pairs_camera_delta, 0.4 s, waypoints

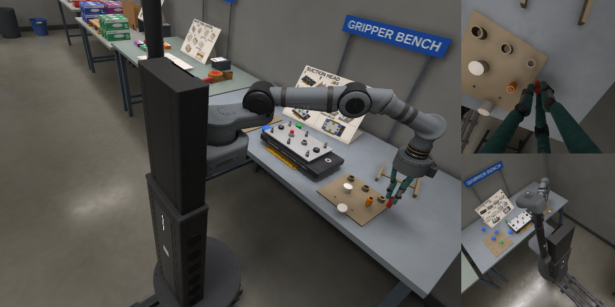R 592 161 990, -1 80 59, 95 -18 27, 17. Base. Camera 748, 8 -80 -59

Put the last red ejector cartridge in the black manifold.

position x=-93 y=-107 z=+76 rotation rx=-0.4 ry=-1.0 rz=+1.3 grip=-7 | base forward=+0 left=+0 turn_left=+0.0
